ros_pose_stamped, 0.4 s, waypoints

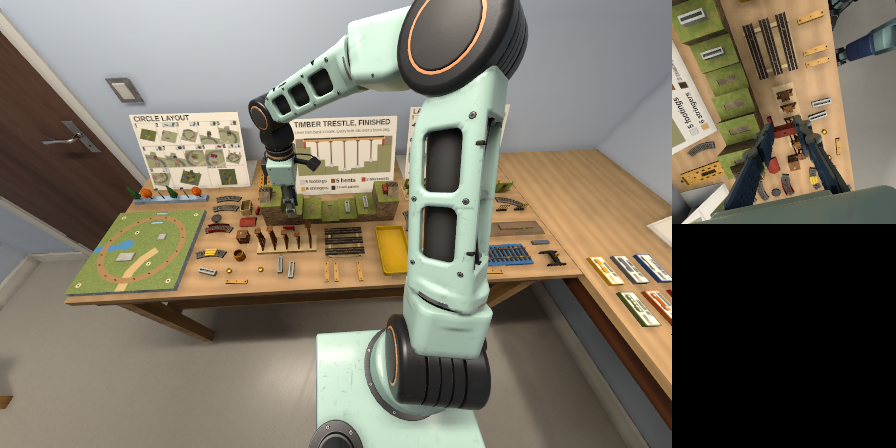R 457 234 199, -1 0 -100, -100 1 1, 35. Base. Camera -5 131 699, 61 -4 -79, -6 -100 0
pose: {position: {x: 0.4567, y: 0.2342, z: 0.1986}, orientation: {x: 0.702, y: -0.712, z: -0.003, w: 0.002}}
gripper: {position: 0.0351}
base: {forward: 0.0000, left: 0.0000, turn_left: 0.000}

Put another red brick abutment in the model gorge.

pose: {position: {x: 0.5624, y: 0.2924, z: 0.1811}, orientation: {x: 0.705, y: -0.709, z: 0.000, w: -0.003}}
gripper: {position: 0.0304}
base: {forward: 0.0000, left: -0.0001, turn_left: 0.000}
